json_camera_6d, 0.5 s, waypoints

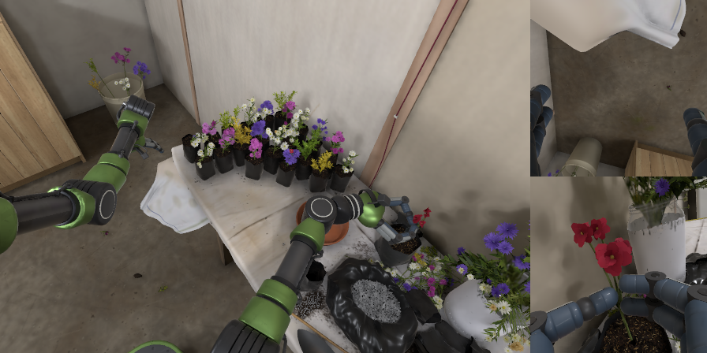R 355 120 776, 92 39 -6, -38 82 -43, 1, tips 0 -9 129, 12 9 130, -12 8 131. L -438 -60 1170, -3 44 90, -75 59 -31, 126, tips 0 75 145, 12 -74 147, -12 -74 147. Camera 1546, 5 -61 -79
{"right": {"position": [0.355, 0.120, 0.776], "rotation": [0.123, -0.416, -0.901, -0.376, 0.821, -0.430], "gripper": 0.001, "thumb": [0.000, -0.009, 0.129], "index": [0.012, 0.009, 0.130], "middle": [-0.012, 0.008, 0.131]}, "left": {"position": [-0.438, -0.060, 1.170], "rotation": [0.662, 0.680, -0.314, -0.749, 0.585, -0.312], "gripper": 0.126, "thumb": [0.000, 0.075, 0.145], "index": [0.012, -0.074, 0.147], "middle": [-0.012, -0.074, 0.147]}}

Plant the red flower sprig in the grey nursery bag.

{"right": {"position": [0.354, 0.128, 0.785], "rotation": [0.114, -0.418, -0.901, -0.375, 0.822, -0.429], "gripper": 0.000, "thumb": [0.000, -0.006, 0.127], "index": [0.012, 0.006, 0.129], "middle": [-0.012, 0.007, 0.130]}, "left": {"position": [-0.438, -0.060, 1.170], "rotation": [0.662, 0.680, -0.314, -0.749, 0.585, -0.311], "gripper": 0.126, "thumb": [0.000, 0.075, 0.145], "index": [0.012, -0.074, 0.147], "middle": [-0.012, -0.074, 0.147]}}
